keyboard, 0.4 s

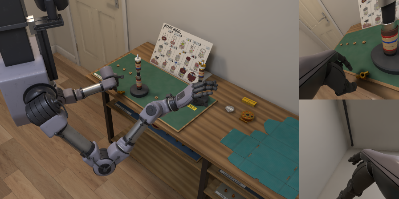R 233 874 1031, 98 18 0, 18 -98 -2, 96, tips 15 -12 123, 26 105 124, 5 106 125, -16 106 122, -40 102 103. L -231 1303 1620, 9 100 2, 4 1 -100, 20, tips 15 -22 124, 23 -71 125, 5 -43 74, -11 -40 66, -27 -38 60. Base. Camera 1369, -1 66 75, 100 1 0

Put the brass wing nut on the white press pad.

L> d21 f17 w6 x1
